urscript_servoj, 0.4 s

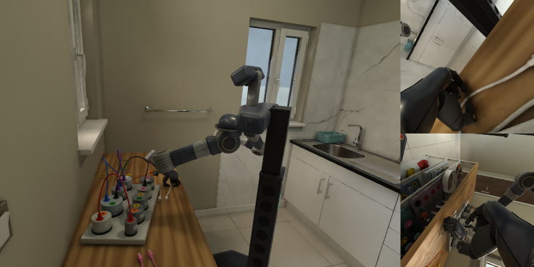R joints 99 47 -90 113 111 -86 -139, 349 -168 981, 60 58 -54, -70 72 0, 24, tips 15 20 124, 15 74 126, 7 44 74, -10 40 66, -21 39 60. L joints 28 68 -100 62 114 -79 -125, 449 80 816, 11 -18 -98, 86 51 0, 11, tips 17 -28 106, 18 -65 107, 6 -44 74, -10 -40 67, -22 -39 60. Torso joints 599. Base. Camera -200 1159 1504, 39 -88 -26, -91 -42 6
servoj([1.7206, 0.8121, -1.5736, 1.9785, 1.9292, -1.4931, -2.4297]) # right
rq_move(191) # right
set_thumb([0.015, 0.020, 0.124]) # right
set_index([0.015, 0.074, 0.126]) # right
set_middle([0.007, 0.044, 0.074]) # right
set_ring([-0.010, 0.040, 0.066]) # right
set_little([-0.021, 0.039, 0.060]) # right
servoj([0.4851, 1.1938, -1.7450, 1.0879, 1.9873, -1.3721, -2.1773]) # left
rq_move(225) # left
set_thumb([0.017, -0.028, 0.106]) # left
set_index([0.018, -0.065, 0.107]) # left
set_middle([0.006, -0.044, 0.074]) # left
set_ring([-0.010, -0.040, 0.067]) # left
set_little([-0.022, -0.039, 0.060]) # left
set_torso([0.599])
set_base([0.000, 0.000, 0.0000])

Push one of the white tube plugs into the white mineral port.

servoj([1.7170, 0.8123, -1.5720, 1.9766, 1.9290, -1.4921, -2.4285]) # right
set_index([0.014, 0.074, 0.126]) # right
set_little([-0.021, 0.039, 0.059]) # right
servoj([0.4836, 1.1910, -1.7459, 1.0826, 1.9855, -1.3710, -2.1803]) # left
rq_move(243) # left
set_thumb([0.017, -0.033, 0.106]) # left
set_index([0.018, -0.061, 0.108]) # left
set_middle([0.007, -0.044, 0.074]) # left
set_ring([-0.010, -0.040, 0.066]) # left
set_little([-0.021, -0.039, 0.060]) # left
set_base([0.000, 0.000, -0.0005])
